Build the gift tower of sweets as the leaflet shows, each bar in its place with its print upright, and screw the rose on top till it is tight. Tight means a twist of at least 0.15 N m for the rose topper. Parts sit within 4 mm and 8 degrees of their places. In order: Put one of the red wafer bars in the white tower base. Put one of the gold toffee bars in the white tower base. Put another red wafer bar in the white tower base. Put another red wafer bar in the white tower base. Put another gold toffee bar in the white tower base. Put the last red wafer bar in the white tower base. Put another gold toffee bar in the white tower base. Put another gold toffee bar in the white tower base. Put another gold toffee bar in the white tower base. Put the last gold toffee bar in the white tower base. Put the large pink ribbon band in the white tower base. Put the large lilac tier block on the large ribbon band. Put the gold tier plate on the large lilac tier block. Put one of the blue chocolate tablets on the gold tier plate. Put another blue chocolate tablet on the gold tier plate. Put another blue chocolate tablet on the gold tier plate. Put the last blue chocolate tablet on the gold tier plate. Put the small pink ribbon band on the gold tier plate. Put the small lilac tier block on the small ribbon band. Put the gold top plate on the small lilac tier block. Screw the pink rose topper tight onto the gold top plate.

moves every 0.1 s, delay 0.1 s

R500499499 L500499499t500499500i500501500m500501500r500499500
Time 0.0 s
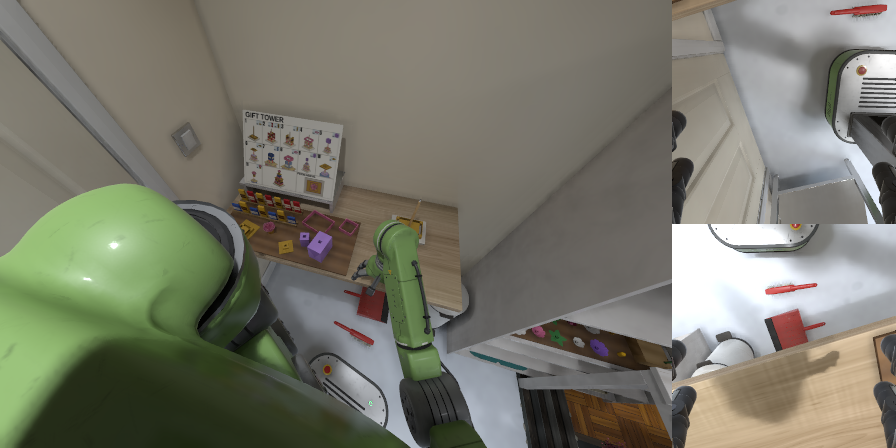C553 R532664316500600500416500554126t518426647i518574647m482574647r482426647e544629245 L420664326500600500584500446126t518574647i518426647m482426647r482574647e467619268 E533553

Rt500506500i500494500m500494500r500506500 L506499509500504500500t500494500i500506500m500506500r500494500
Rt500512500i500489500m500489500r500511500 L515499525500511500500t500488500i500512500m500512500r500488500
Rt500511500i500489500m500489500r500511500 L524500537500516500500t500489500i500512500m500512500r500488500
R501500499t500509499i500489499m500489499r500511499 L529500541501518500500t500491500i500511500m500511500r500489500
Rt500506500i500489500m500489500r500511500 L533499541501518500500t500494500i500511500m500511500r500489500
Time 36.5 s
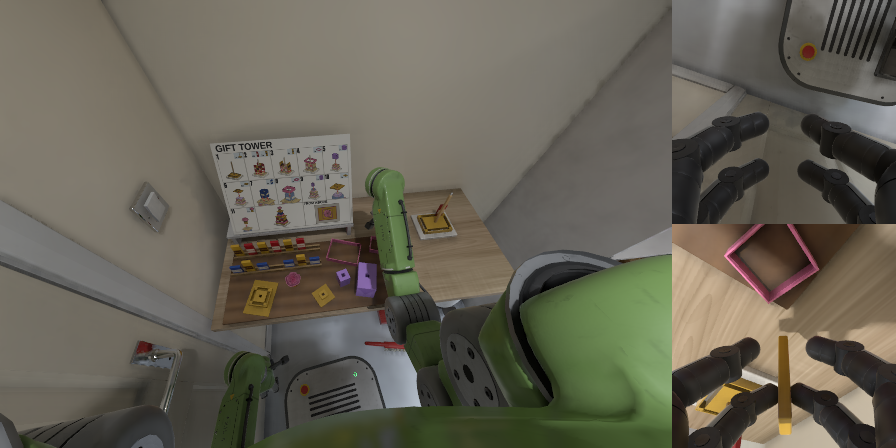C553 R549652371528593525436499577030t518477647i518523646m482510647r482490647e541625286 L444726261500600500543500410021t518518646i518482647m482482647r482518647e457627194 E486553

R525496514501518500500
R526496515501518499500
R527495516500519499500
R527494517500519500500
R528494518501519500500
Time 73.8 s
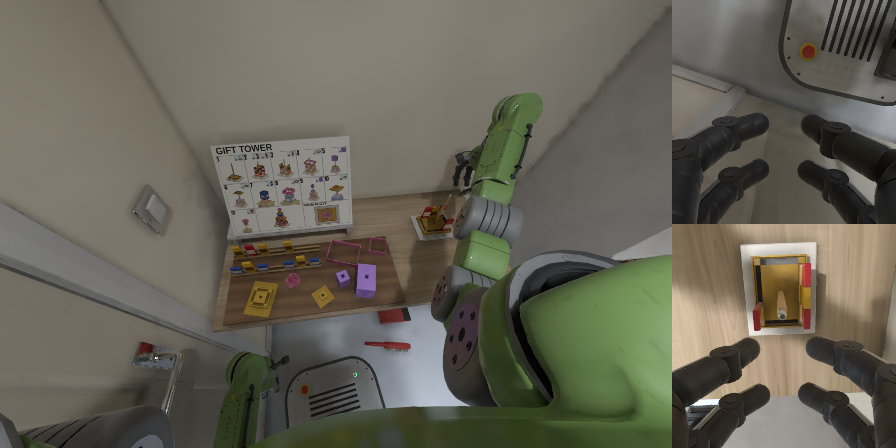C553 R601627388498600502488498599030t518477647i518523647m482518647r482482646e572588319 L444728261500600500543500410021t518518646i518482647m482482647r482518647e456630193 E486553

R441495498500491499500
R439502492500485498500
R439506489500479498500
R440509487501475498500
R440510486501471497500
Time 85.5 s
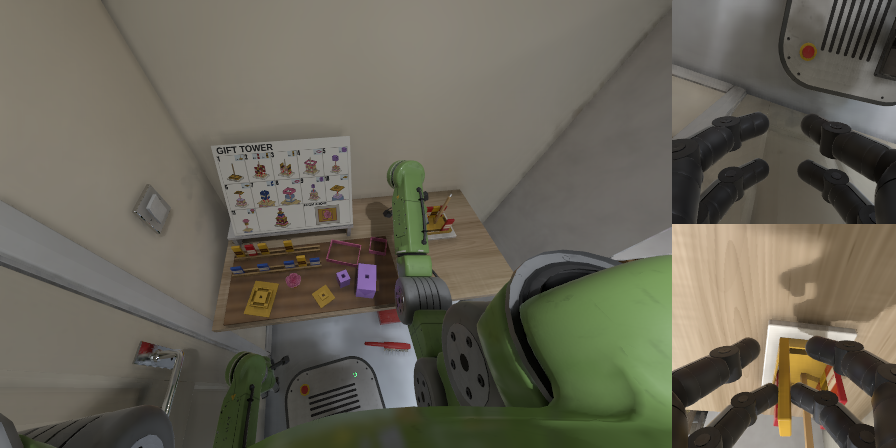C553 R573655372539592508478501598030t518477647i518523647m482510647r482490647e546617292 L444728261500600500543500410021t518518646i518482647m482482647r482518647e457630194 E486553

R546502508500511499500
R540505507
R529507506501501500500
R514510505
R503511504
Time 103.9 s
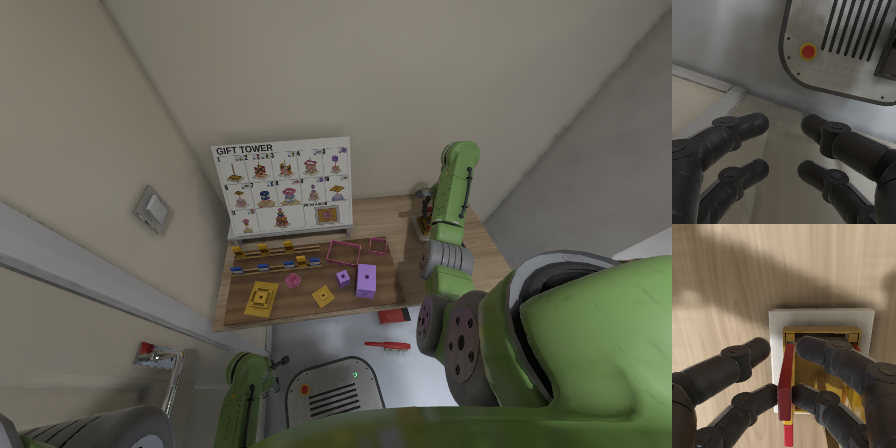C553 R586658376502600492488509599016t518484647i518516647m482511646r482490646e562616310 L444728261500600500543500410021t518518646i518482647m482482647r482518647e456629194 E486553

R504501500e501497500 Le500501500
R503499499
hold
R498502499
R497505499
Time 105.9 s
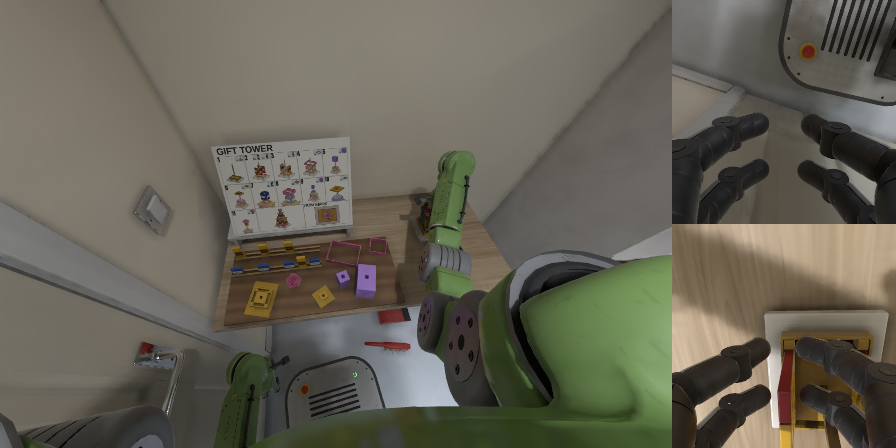C553 R587664376502600492488509599016t518484647i518516647m482518646r482482646e562618309 L444729261500600500543500410021t518518646i518482647m482482647r482518647e456630194 E486553

hold
Rr500501500
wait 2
R499485499
R494472498500497500500
R475470497500488500500
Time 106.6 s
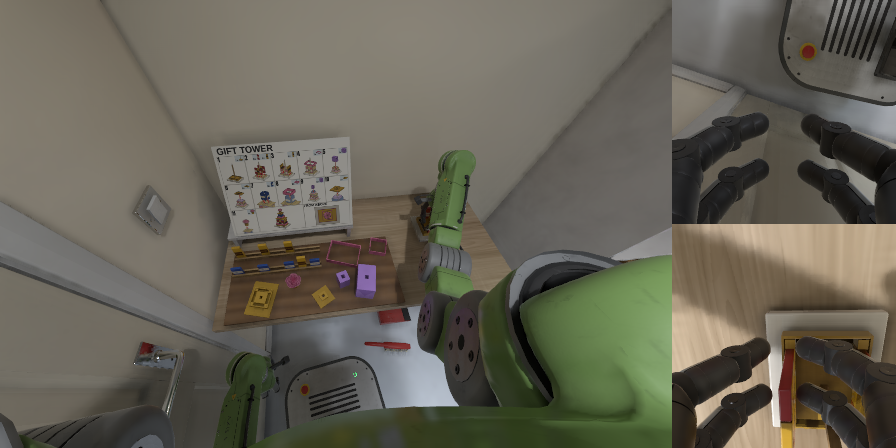C553 R587660376503600492487508599016t518484647i518516647m482516647r482483646e562616310 L444729261500600500543500410021t518518646i518482647m482482647r482518647e456630194 E486553

R454475495500479500500
R441479493499472500500
R438483492499467500500
R440486492499463500500
R441489491499461500500
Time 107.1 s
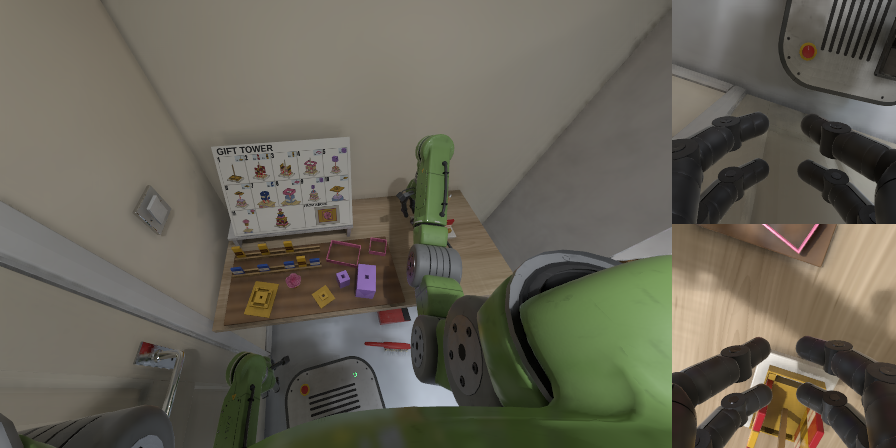C553 R561649373507600494444508582016t518484647i518516647m482516647r482483646e549610303 L444729261500600500543500410021t518518646i518482647m482482647r482518647e457630194 E486553

R444492490499460501500
R447494490499460501500
R449495490499460501500
R449496489499461501500
R451498489500461501500
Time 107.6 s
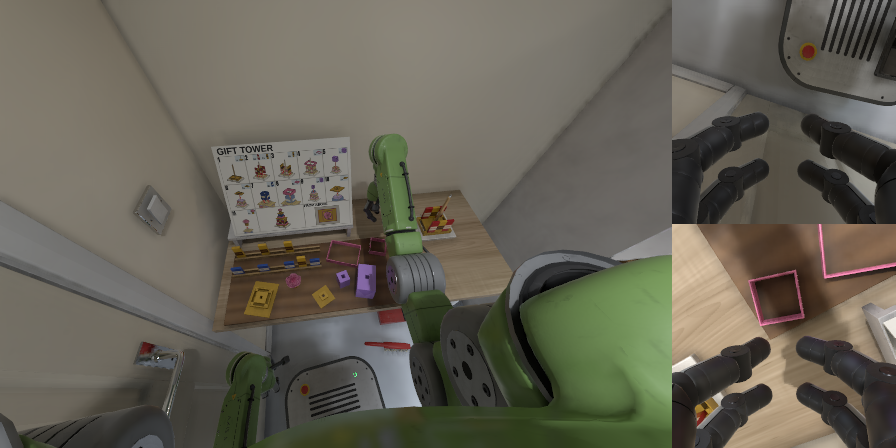C553 R532645369509600499403509522016t518484647i518516647m482516647r482483646e537607297 L444729261500600500543500410021t518518646i518482647m482482647r482518647e457630194 E486553

R451499489500461501500
R452500489499461501500
R452500489499461500500
R451501489500461500500
R450502489500461501500
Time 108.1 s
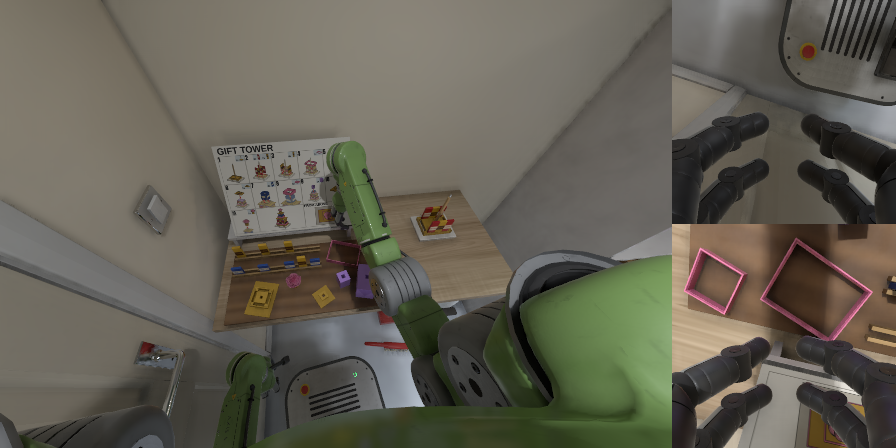C553 R505645363508600504413509451016t518484647i518516647m482516647r482483646e529607293 L444729261500600500543500410021t518518646i518482647m482482647r482518647e457630194 E486553

R449503489500461501500
R448504488500461501500
R445504488500462501500
R442505489500463501500
R442506489500466501500
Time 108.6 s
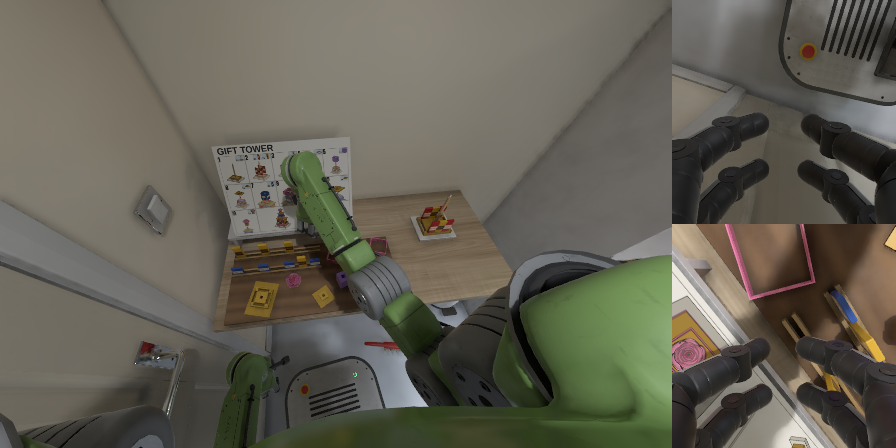C553 R476648357503600507469508405016t518484647i518516647m482516647r482483646e517606293 L444729261500600500543500410021t518518646i518482647m482482647r482518647e457630194 E486553

R445506490500470501500
R456507493500478501500
R468508495501485501500
R483511497501492502500
R495512499
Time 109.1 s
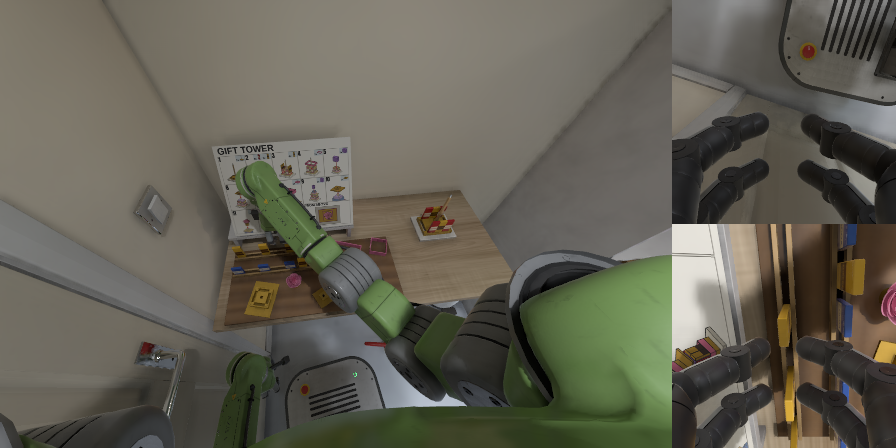C553 R452652353500600508512508401016t518484647i518516647m482516647r482483646e506604295 L445729261500600500543500410021t518518646i518482647m482482647r482518647e457630194 E486553

R502508500
Re503481499
R502500500
R501499500500500500500
hold
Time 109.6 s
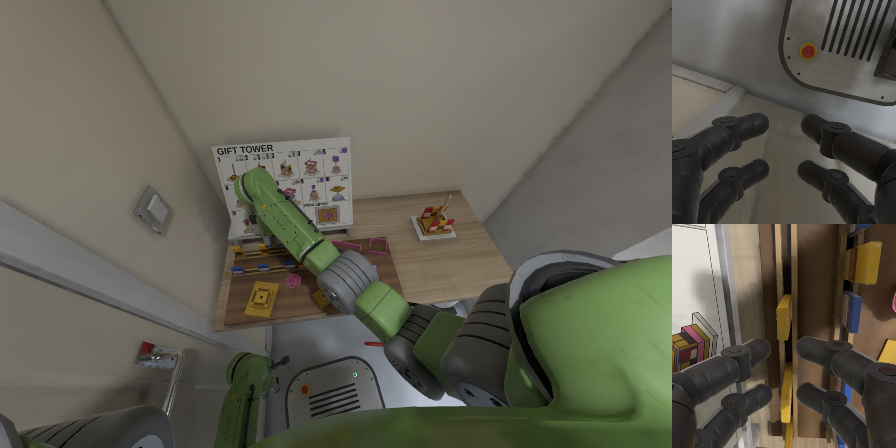C553 R451655354499600508513508401016t518484647i518516647m482516647r482483646e506606295 L444729261500600500543500410021t518518646i518482647m482482647r482518647e457630194 E486553

R501501499
R502508500
R502515500
R502517500
R501516499
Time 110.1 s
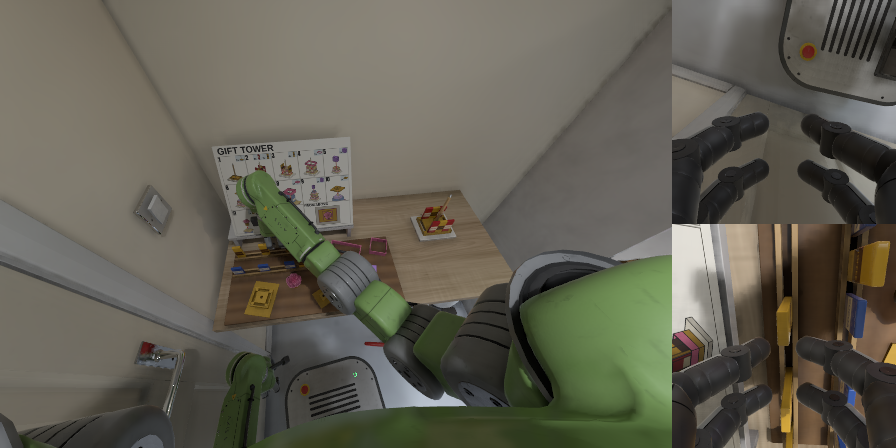C553 R452660354499600508513508401016t518484647i518516647m482516647r482483646e507608295 L444729261500600500543500410021t518518646i518482647m482482647r482518647e457630194 E486553

R501512499
R501509499500500500500
R501504499
hold
R501500499
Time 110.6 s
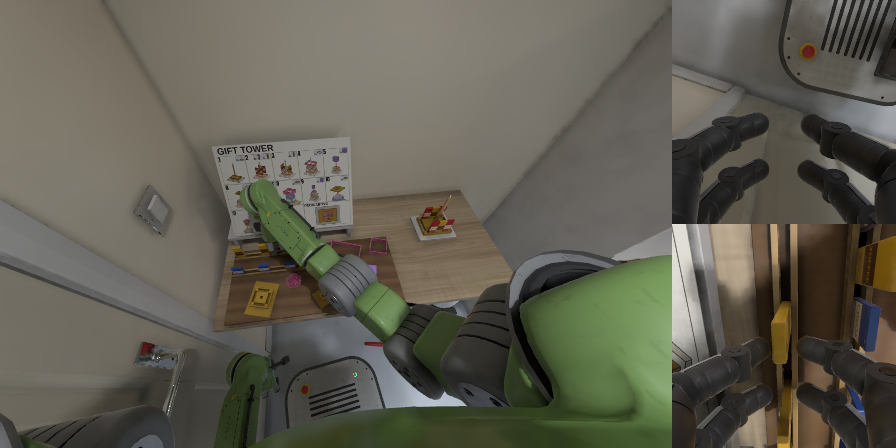C553 R452665354499600507513508401016t518484647i518516647m482516647r482483646e507610295 L444729261500600500543500410021t518518646i518482647m482482647r482518647e457630194 E486553

hold
hold
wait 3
R502499500
hold
R502499499
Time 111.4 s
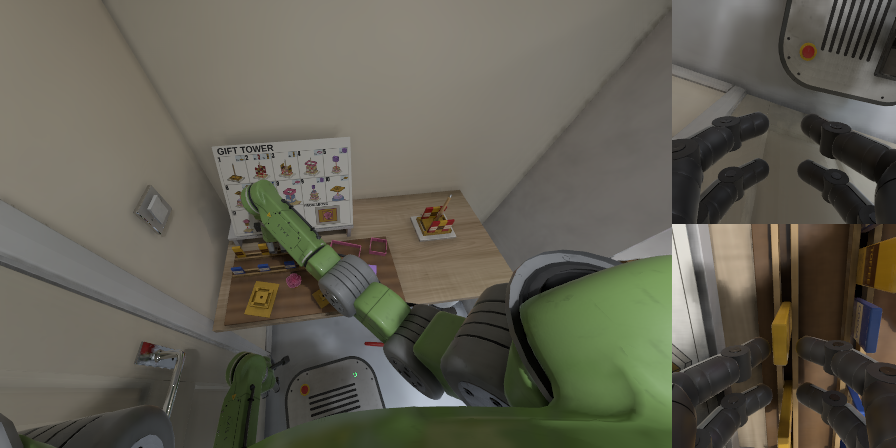C553 R452665354499600508513508401016t518484647i518516647m482516647r482483646e507610295 L444729261500600500543500410021t518518646i518482647m482482647r482518647e457630194 E486553

hold
hold
Rt500507500i500494500
hold
Rt500505500i500494500
Rt500502500
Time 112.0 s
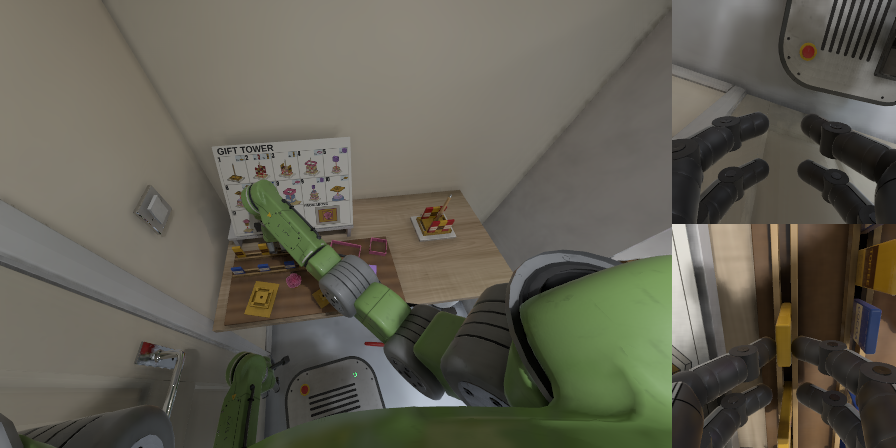C553 R452665354499600508513508401007t518489647i518512647m482516647r482483646e507610295 L444729261500600500543500410021t518518646i518482647m482482647r482518647e457630194 E486553

Rt500502499i500495499
Rt500504499i500493498
Rt500505498i500492497
Rt500506498i500491496
Rt500507497
Ri500490495
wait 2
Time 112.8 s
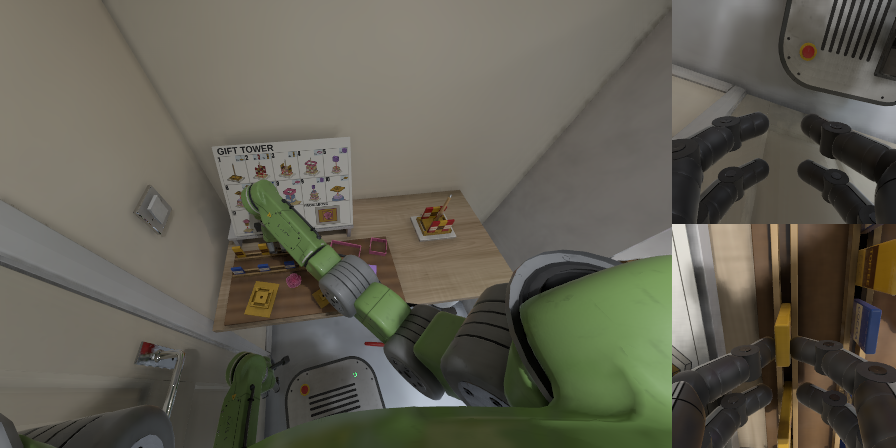C553 R452665354499600508513508401004t518490647i518510647m482516647r482483646e507610295 L444729261500600500543500410021t518518646i518482647m482482647r482518647e457630194 E486553

R501495499
R501489499
R501481499
R501474499
R501465499
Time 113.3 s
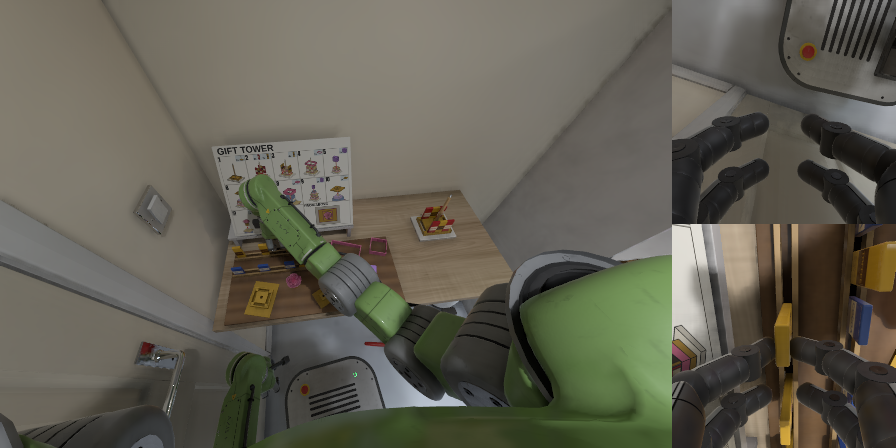C553 R452659354499600508513508401004t518490647i518510647m482516647r482483646e507608295 L444729261500600500543500410021t518518646i518482647m482482647r482518647e457630194 E486553

R501460499
R501466500
R501477500
R501487500
hold
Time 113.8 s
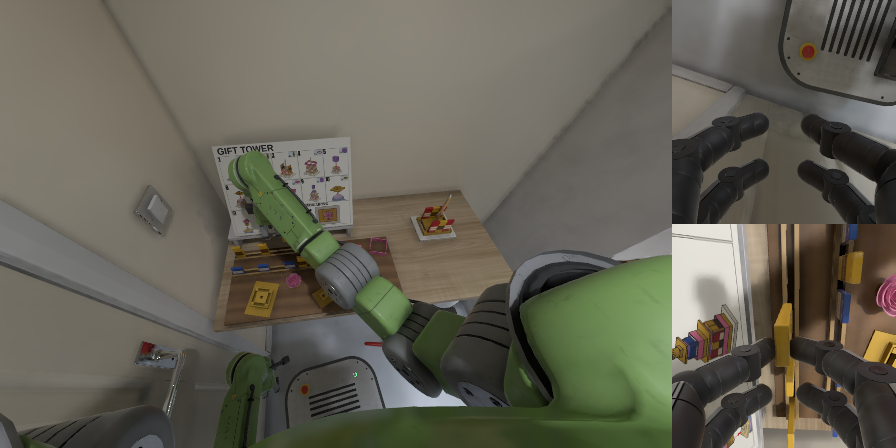C553 R452643354499600508513508401004t518490647i518510647m482516647r482483646e506600296 L444729261500600500543500410021t518518646i518482647m482482647r482518647e457630194 E486553

hold
hold
R515496502
R530493505
R542491508
R550490512
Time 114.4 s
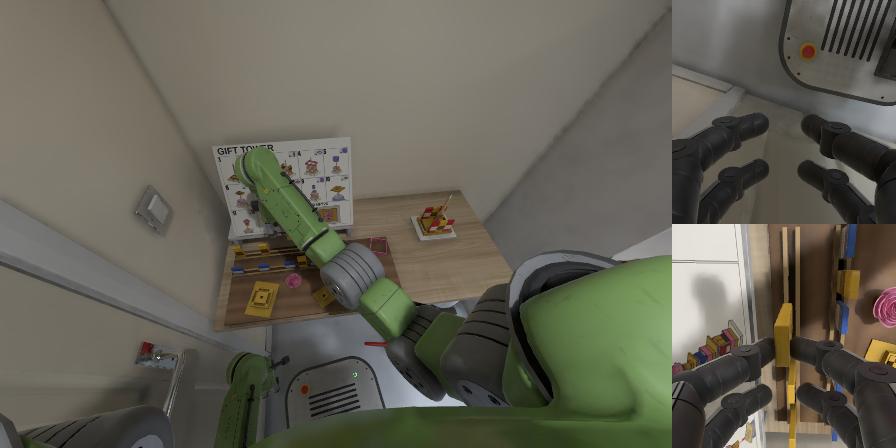C553 R460641356499600508513508401004t518490647i518510647m482516647r482483646e512600295 L445729261500600500543500410021t518518646i518482647m482482647r482518647e457630194 E486553

R553490514
R552490515499501499500
R552490516499505499500
R551490516500508499500
R551490516500511499500
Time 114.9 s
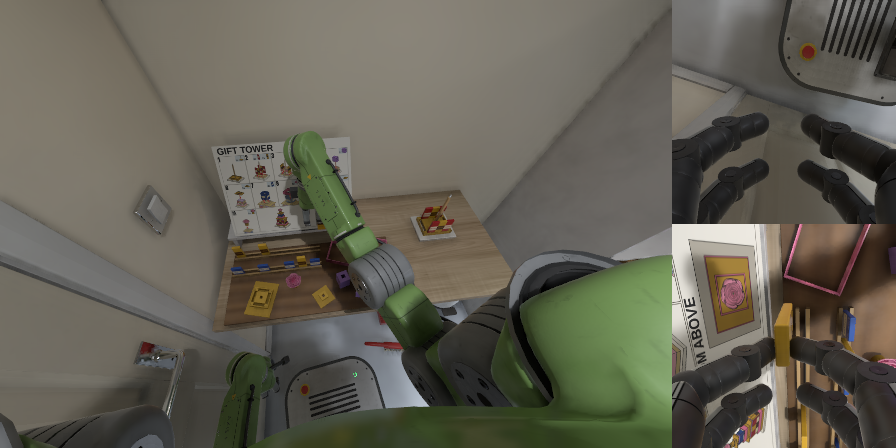C553 R487636364499600507508507401004t518490647i518510647m482516647r482483646e525598296 L444729261500600500543500410021t518518646i518482647m482482647r482518647e457630194 E486553

R552489517500513499500
R551490518500514500500e518490507 Le500501500
R551490519500515500500
R550490519500516499500
R550490519500516499500
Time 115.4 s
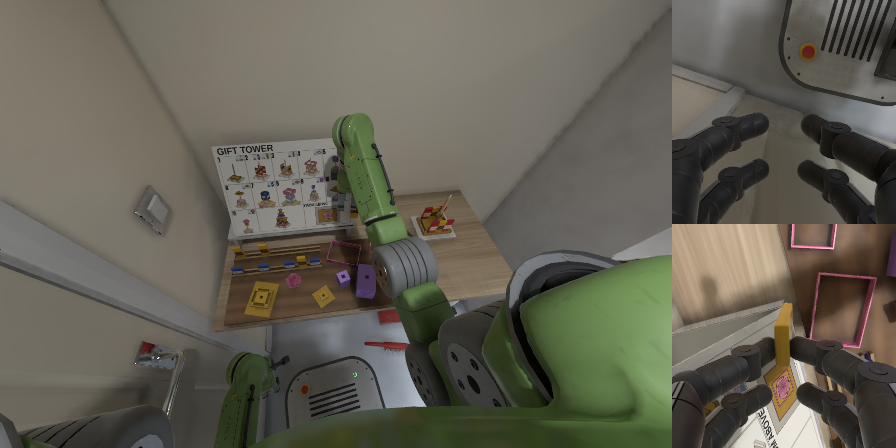C553 R515631374500600507483507402004t518490647i518510647m482516647r482483646e534594301 L444729261500600500543500410021t518518646i518482647m482482647r482518647e457630194 E486553

R550491519501516499500
R550491519501516499500
R550492518500517499500
R550492518501517500500
R550493519501518500500
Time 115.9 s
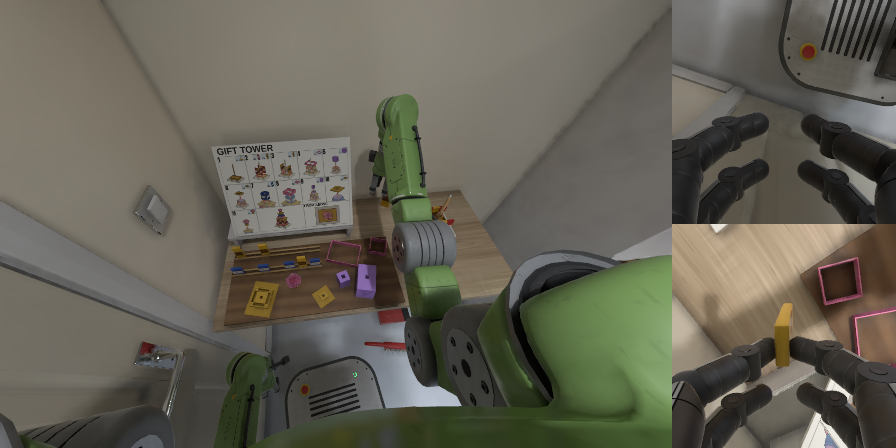C553 R542627385503600506454507412004t518490647i518510647m482516647r482483646e544590310 L444729261500600500543500410021t518518646i518482647m482482647r482518647e457630194 E486553

R550493519501518499500
R550494518501517499500
R551495517501517499500
R551497516501517499500
R551499515501517499500
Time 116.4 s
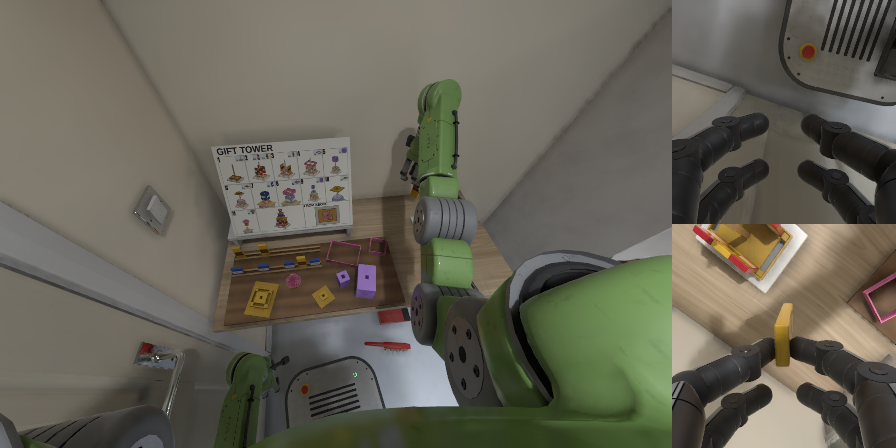C553 R569624396505600505428507431004t518490647i518510647m482516647r482483646e556585321 L444729261500600500543500410021t518518646i518482647m482482647r482518647e457630193 E486553

R551502513501517499500
R552505510501517499500
R551509506502517499500
R550515502502516499500
R545524497501515499500
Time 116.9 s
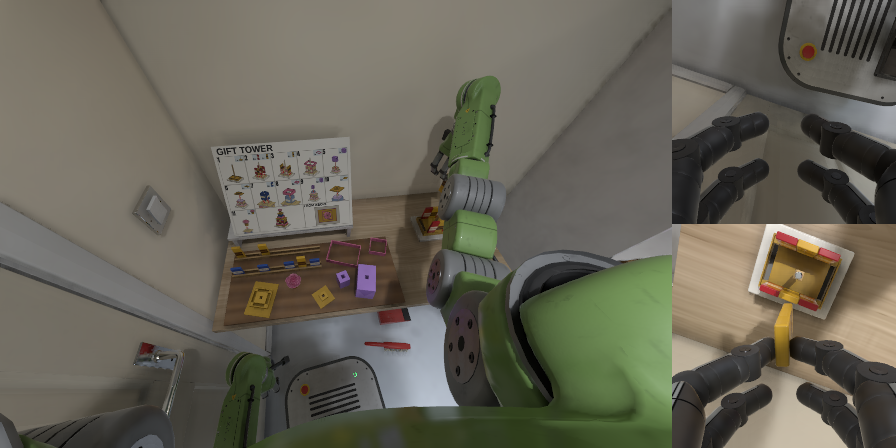C553 R598628401507600503410508458004t518490647i518510647m482516647r482483646e571582328 L444729261500600500543500410021t518518646i518482647m482482647r482518647e456630193 E486553

R537531492501515499500
R524540489501514499500
R510544488502513499500
R499540490501510499500
R492531494501506499500
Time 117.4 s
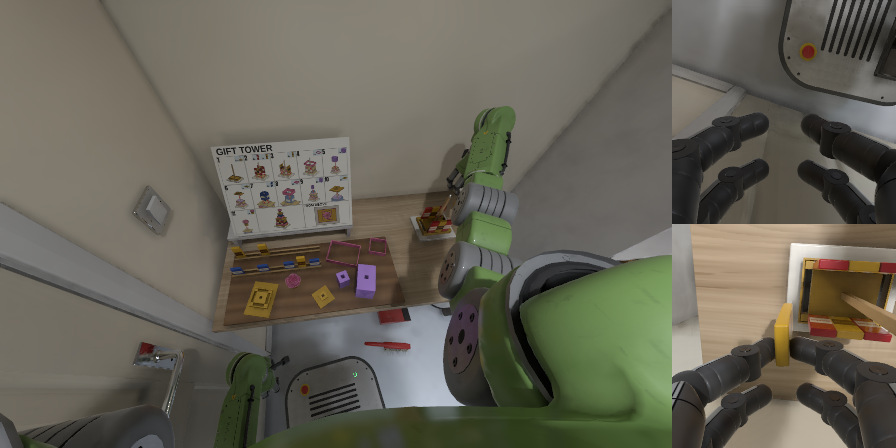C553 R612648397508600501402508483004t518490647i518510647m482516647r482483646e575593326 L444729261500600500543500410021t518518646i518482647m482482647r482518647e456630193 E486553

R490522497
R492515498500501500500
R496506499
hold
hold
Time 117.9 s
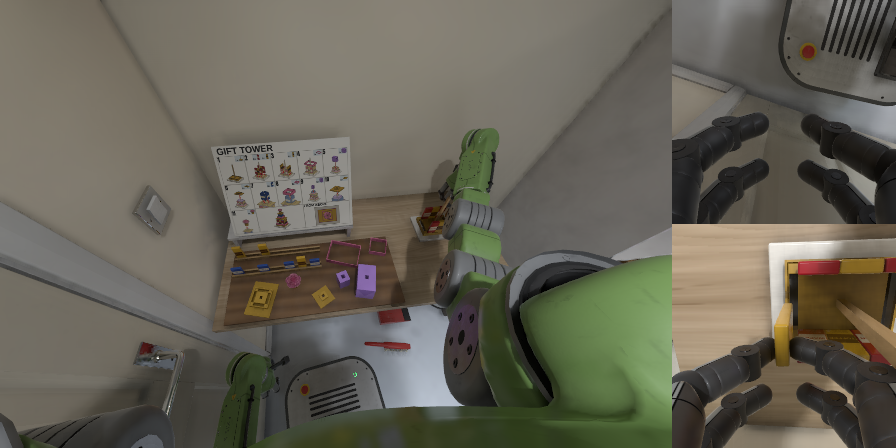C553 R609657396509600501401509487004t518490647i518510647m482516647r482483646e574597325 L444729261500600500543500410021t518518646i518482647m482482647r482518647e456630193 E486553

hold
R499499498
hold
R498501499501501500500
R498503499
R498504498501501500500
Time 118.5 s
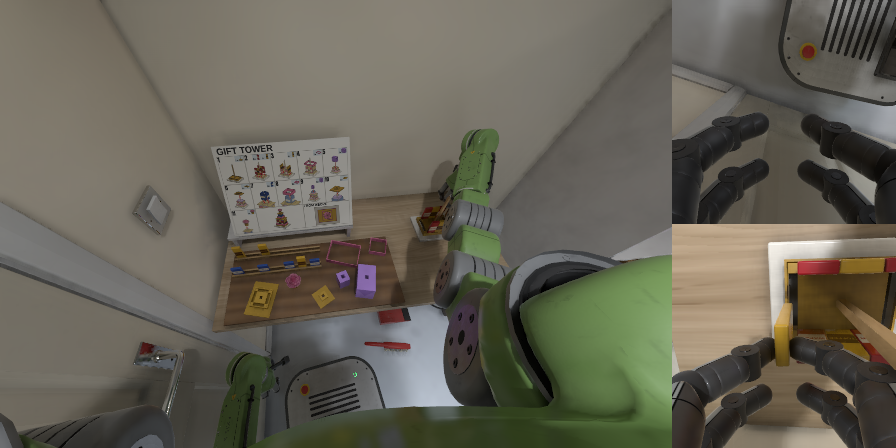C553 R609657396509600502401509487004t518490647i518510647m482516647r482483646e573598324 L444729261500600500543500410021t518518646i518482647m482482647r482518647e456630194 E486553

R499504498
R499505499
R499507499
R499508500
R499509500
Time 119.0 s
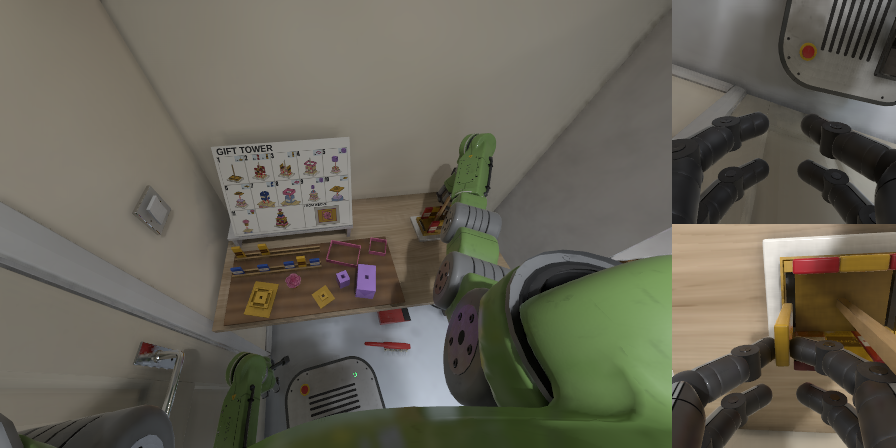C553 R609660396509600502401509488004t518490647i518510647m482516647r482483646e573600324 L444729261500600500543500410021t518518646i518482647m482482647r482518647e456630194 E486553

R499506500
R499503499
hold
hold
hold
hold
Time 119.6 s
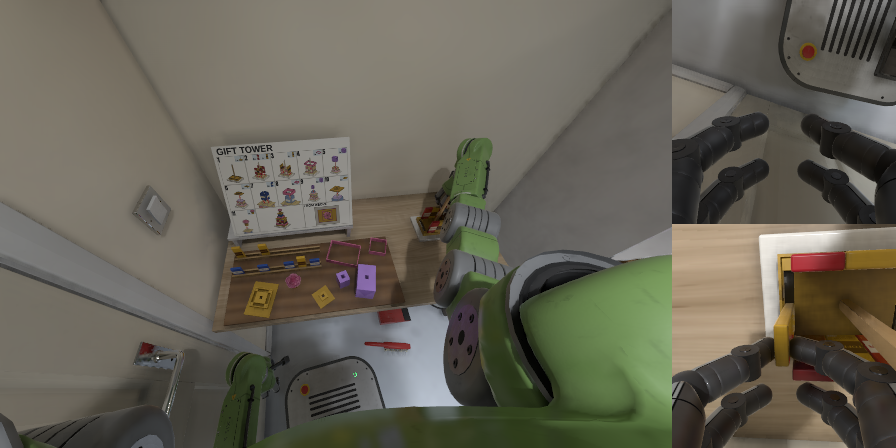C553 R609664397509600502401509488004t518490647i518510646m482516647r482483646e573600324 L444729261500600500543500410021t518518646i518482647m482482647r482518647e456630194 E486553

hold
R498498499
hold
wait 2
Rt500487500i500509500m500502500r500499501
Rt500488498i500507499r500499500
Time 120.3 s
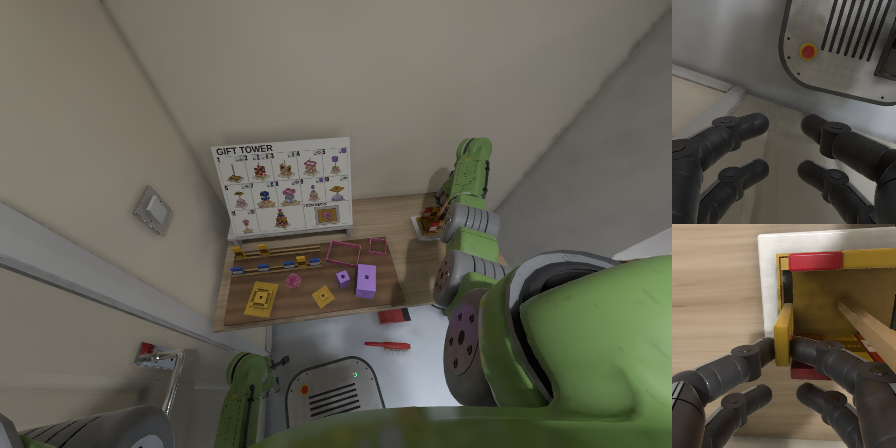C553 R608664397509600502401509488006t518488647i518511646m482517647r482483647e573600324 L444729261500600500543500410021t518518646i518482647m482482647r482518647e456630194 E486553

Rt500490497i500507499
Rt500496499i500506500
R499499498t500501501i500502501
Rt500503502
Rt500504501
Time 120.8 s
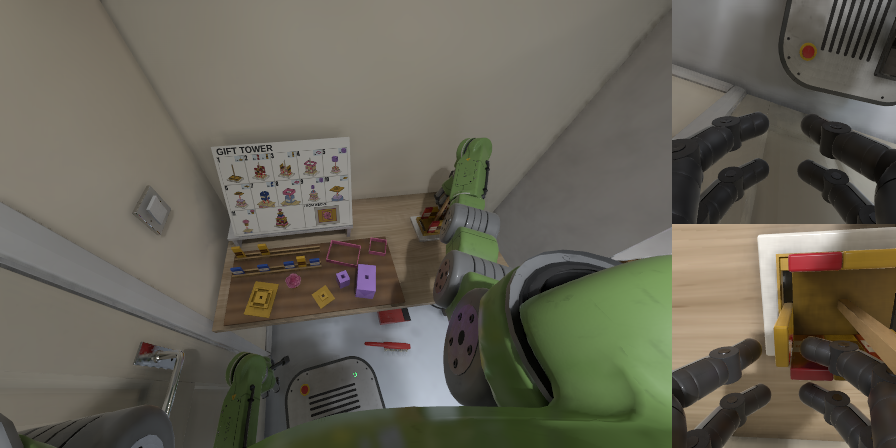C553 R608664397509600502401509488023t518479646i518519646m482518647r482482646e573600324 L444729261500600500543500410021t518518646i518482647m482482647r482518647e456630194 E486553

hold
hold
hold
R499484499
R496471499500499501500
R480471500501495501500
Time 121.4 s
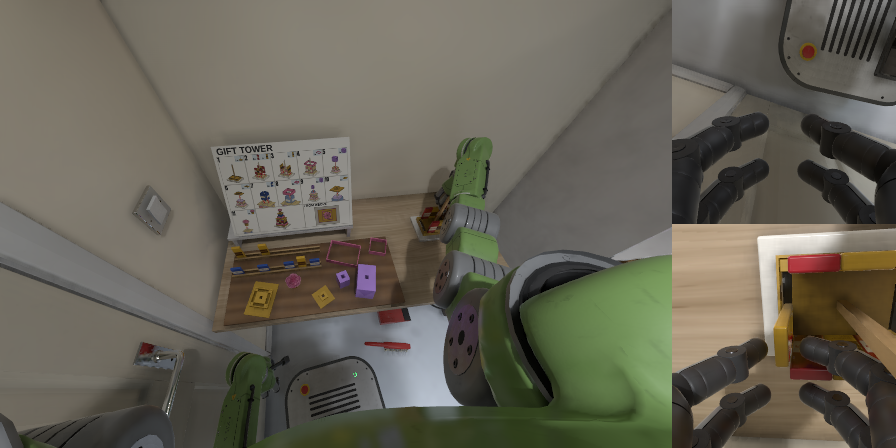C553 R608659397509600502401509488020t518482646i518518646m482518647r482482646e573599324 L444729261500600500543500410021t518518646i518482647m482482647r482518647e456630193 E486553

R461479500501491501500e481503495 Le500501500
R448483496501488501500
R442484491501485501500
R440487486502482502500
R441487483502480502500
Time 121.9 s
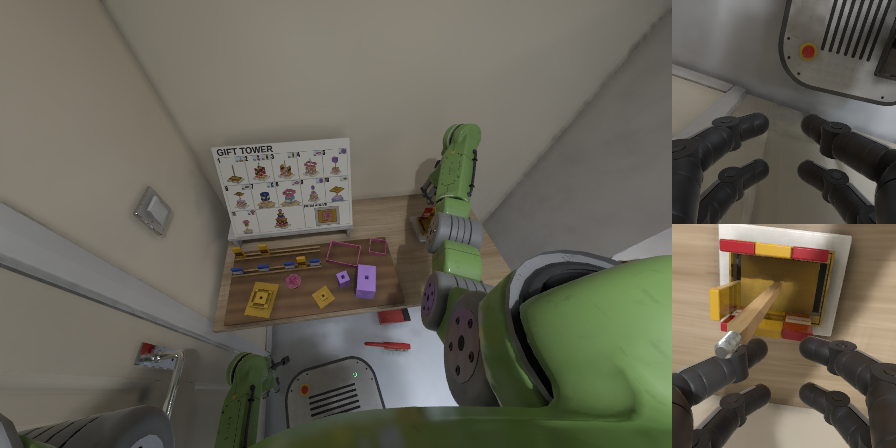C553 R585650395506600507406508468020t518482646i518518646m482518647r482482646e560606317 L444729261500600500543500410021t518518646i518482647m482482647r482518647e456631193 E486553

R443489479501479503500
R444490477501478503500
R444492475501478504500
R444494474501477504500
R444496473500476504500
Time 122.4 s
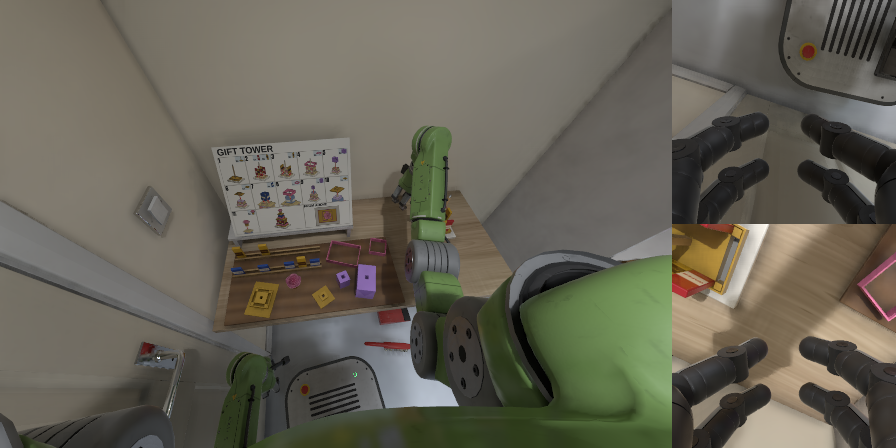C553 R555644384497599512425506434020t518482646i518518646m482518647r482482646e549611304 L444729261500600500543500410021t518518646i518482647m482482647r482518647e456631194 E486553

R444497472500476504500
R445498472500476504500
R446500471500476504500
R446502470499476504500
R446503470499477504500
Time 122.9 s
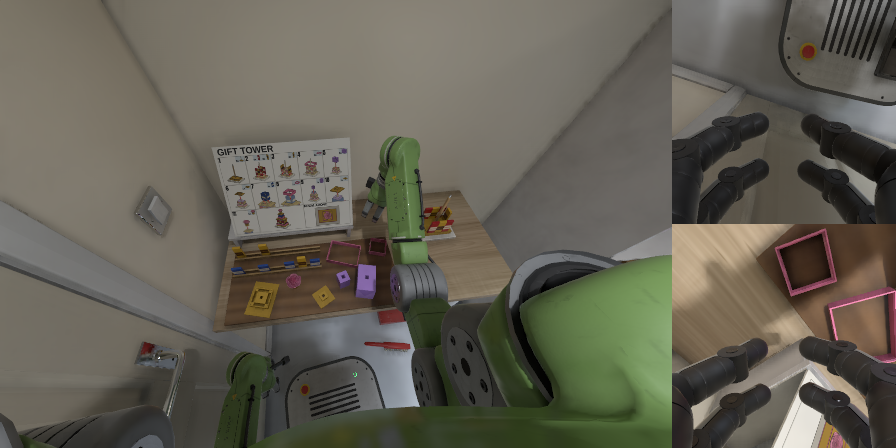C553 R525644369487599510460504408020t518482646i518518646m482518647r482482646e541613292 L444729261500600500543500410021t518518646i518482647m482482647r482518647e457631194 E486553

R446505470499478504500
R447507470499480504500
R447509470499481504500
R448509470499483504500e488504490 Le500501500
R449511471498485503500
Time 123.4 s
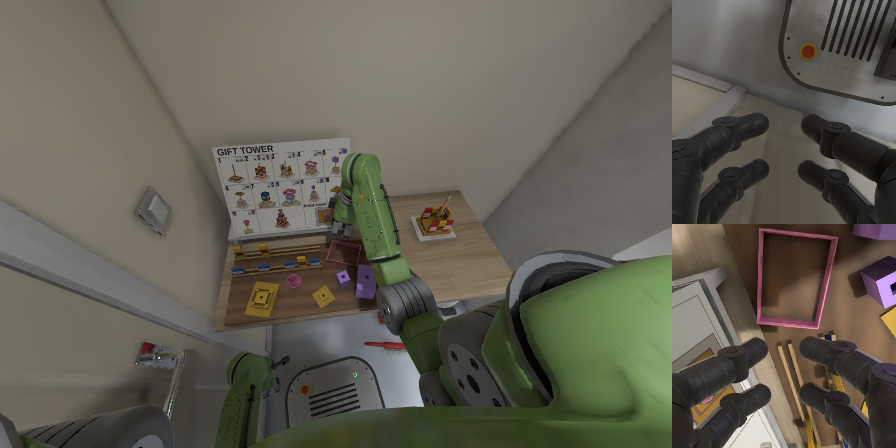C553 R496647353479598502497501400020t518482646i518518646m482518647r482482646e534616285 L444729261500600500543500410021t518518646i518482647m482482647r482518647e457631194 E486553

R452512473499487502500
R461513477499492502500
R472512483500496502500
R485513490
R495512496
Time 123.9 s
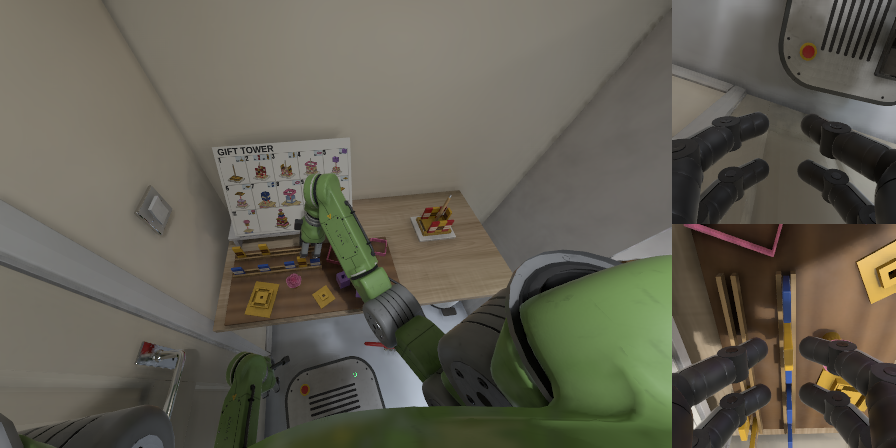C553 R476654341476597497513500401020t518482646i518518646m482518647r482482646e529621282 L444729261500600500543500410021t518518646i518482647m482482647r482518647e457631194 E486553

R500508499
hold
R501500500
hold
hold
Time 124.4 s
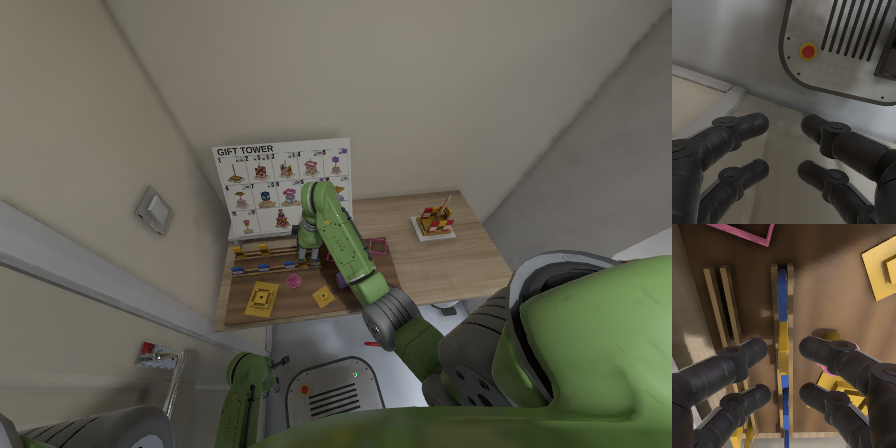C553 R475657341476597497513500401020t518482646i518518646m482518647r482482646e529622282 L444729261500600500543500410021t518518646i518482647m482482647r482518647e457631194 E486553

hold
R501500500
R502500500
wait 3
R501508499499500500500
R501516499499501500500
